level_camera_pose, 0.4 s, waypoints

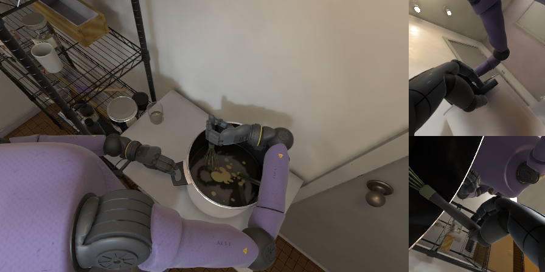R 76 588 342, -64 20 75, -77 -12 -63, 12, tips 16 25 105, 26 52 105, 7 52 105. L -46 680 222, 83 49 -27, -47 87 15, 14, tips 17 -20 105, 26 -50 107, 7 -50 107. Camera 916, 8 89 45, 100 -9 0
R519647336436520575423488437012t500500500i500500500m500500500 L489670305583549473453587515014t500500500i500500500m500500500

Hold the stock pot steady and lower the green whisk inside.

R513655330430514570429498430000t502522492i500485492m500493497 L489670306582550473452587515000t501488497i500510496m500506498
